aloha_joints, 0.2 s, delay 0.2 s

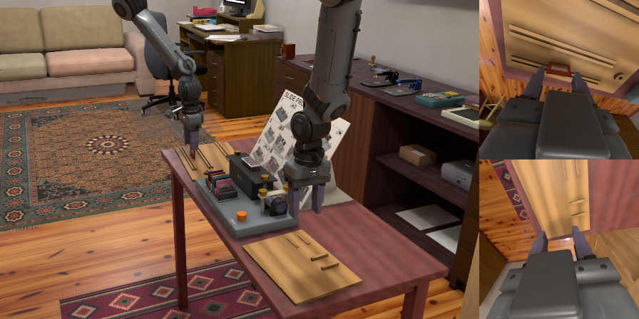R joints -1 76 -72 105 -19 -29 15, 129 -421 172, 0 -1 -100, 99 -17 0, 50. L joints 5 48 -63 79 -30 -32 80, 224 344 67, 0 0 -100, -12 -99 0, 56. Torso joints 728. Base. Camera -540 -1175 718, 50 77 -39, 84 -54 1
[0.090, 0.846, -1.091, 1.375, -0.522, -0.556, 1.398, 0.60, -0.011, 1.321, -1.257, 1.841, -0.337, -0.511, 0.261, 0.54, 0.728, 0.000, 0.000, 0.000]

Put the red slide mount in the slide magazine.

[0.094, 0.807, -1.104, 1.308, -0.482, -0.540, 1.360, 0.60, -0.011, 1.321, -1.257, 1.840, -0.337, -0.510, 0.261, 0.54, 0.728, 0.000, 0.000, 0.000]
